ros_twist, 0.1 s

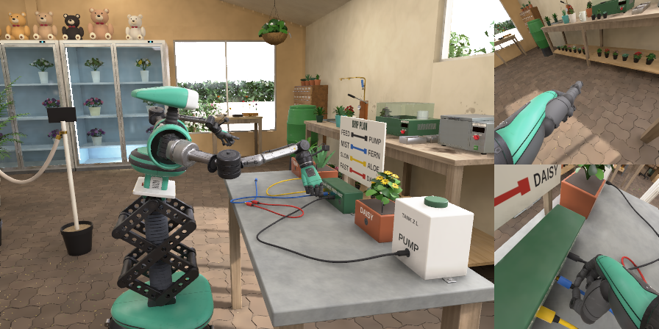R 671 -398 881, 28 24 -93, -7 -96 -26, 0, tips 16 36 108, 19 51 109, 6 45 62, -10 44 55, -22 42 51. L 437 455 969, 31 -21 -93, -56 -83 0, 0, tips 65 -96 80, 22 -56 84, 5 -57 88, -12 -53 84, -29 -50 73. Base. Camera 91 -1709 1324, 20 96 -21, 98 -21 -2

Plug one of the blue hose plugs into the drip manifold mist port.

right_twist: {linear: {x: 0.023, y: -0.002, z: -0.001}, angular: {x: 0.00, y: 0.00, z: 0.00}}
right_gripper: {position: 0.001}
right_thumb: {thumb_x: 0.000, thumb_y: 0.000, thumb_z: 0.000}
right_index: {index_x: 0.000, index_y: 0.000, index_z: 0.000}
right_middle: {middle_x: 0.000, middle_y: 0.000, middle_z: 0.000}
right_ring: {ring_x: 0.000, ring_y: 0.000, ring_z: 0.000}
right_little: {little_x: 0.000, little_y: 0.000, little_z: 0.000}
left_twist: {linear: {x: 0.000, y: 0.000, z: 0.000}, angular: {x: 0.00, y: 0.00, z: 0.00}}
left_gripper: {position: 0.000}
left_thumb: {thumb_x: 0.000, thumb_y: 0.000, thumb_z: 0.000}
left_index: {index_x: 0.000, index_y: 0.000, index_z: 0.000}
left_middle: {middle_x: 0.000, middle_y: 0.000, middle_z: 0.000}
left_ring: {ring_x: 0.000, ring_y: 0.000, ring_z: 0.000}
left_little: {little_x: 0.000, little_y: 0.000, little_z: 0.000}
cmd_vel: {linear: {x: 0.000, y: 0.000}, angular: {z: -0.01}}
